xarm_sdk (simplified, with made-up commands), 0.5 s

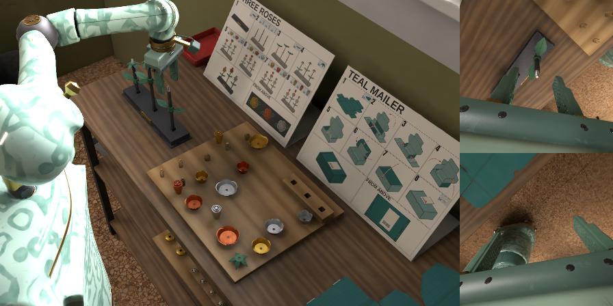R 521 -355 226, 0 0 -100, 0 -100 0, 110. L 331 579 200, 0 0 -100, -61 -79 0, 54. Base. Camera 312 -566 1127, 11 67 -73, 99 -17 -1
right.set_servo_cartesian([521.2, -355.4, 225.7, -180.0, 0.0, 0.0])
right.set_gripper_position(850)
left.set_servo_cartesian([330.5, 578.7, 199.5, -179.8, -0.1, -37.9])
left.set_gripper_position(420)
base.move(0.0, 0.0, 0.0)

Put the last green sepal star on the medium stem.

right.set_servo_cartesian([521.1, -355.1, 225.7, -180.0, 0.0, 0.0])
left.set_servo_cartesian([330.7, 577.9, 131.5, -179.8, -0.1, -37.9])
left.set_gripper_position(274)
base.move(-0.1, -0.3, 0.0)
